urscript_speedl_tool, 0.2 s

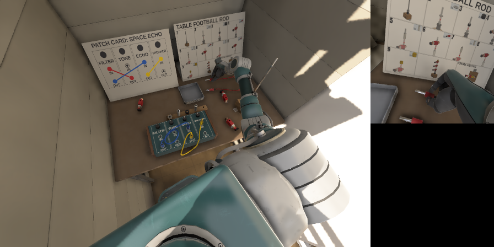R 168 617 624, -36 93 -3, -3 2 100, 1, tips 15 35 124, 16 58 125, 6 44 66, -10 40 59, -21 39 53. Head -30 63. Camera 1397, 0 89 45, 100 0 0

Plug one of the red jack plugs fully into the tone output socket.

speedl(in_tool([-0.005, 0.002, -0.010, 0.00, 0.00, 0.00]), a=5)
rq_move(255)
set_thumb([0.000, 0.000, 0.000])
set_index([0.000, 0.000, 0.000])
set_middle([0.000, 0.001, -0.014])
set_ring([0.000, 0.000, 0.000])
set_little([-0.002, 0.005, -0.006])
set_head([0.00, 0.00])
